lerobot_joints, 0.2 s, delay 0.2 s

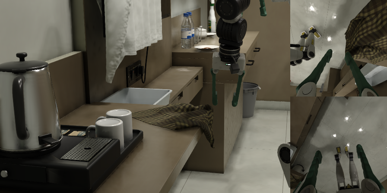R joints 160 -2 -109 94 -67 35 -172, 512 23 1010, 0 0 -100, 0 -100 0, 124. L joints 59 129 -129 141 17 -5 27, 50 519 784, 23 -8 -97, 58 81 7, 46. Torso joints 336. Camera -1189 1466 1182, 86 -45 -24, -47 -88 -3
{"right_j1.pos": 160.4, "right_j2.pos": -2.4, "right_j3.pos": -109.1, "right_j4.pos": 94.0, "right_j5.pos": -66.5, "right_j6.pos": 34.6, "right_j7.pos": -172.5, "right_grip.pos": 100, "left_j1.pos": 59.4, "left_j2.pos": 129.4, "left_j3.pos": -129.1, "left_j4.pos": 140.8, "left_j5.pos": 16.5, "left_j6.pos": -5.1, "left_j7.pos": 26.7, "left_grip.pos": 37, "t1.pos": 335.9}

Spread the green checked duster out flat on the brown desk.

{"right_j1.pos": 160.4, "right_j2.pos": -2.6, "right_j3.pos": -109.1, "right_j4.pos": 93.8, "right_j5.pos": -66.6, "right_j6.pos": 34.7, "right_j7.pos": -172.5, "right_grip.pos": 100, "left_j1.pos": 47.9, "left_j2.pos": 138.4, "left_j3.pos": -111.1, "left_j4.pos": 138.7, "left_j5.pos": 10.2, "left_j6.pos": 2.1, "left_j7.pos": 61.0, "left_grip.pos": 33, "t1.pos": 336.2}
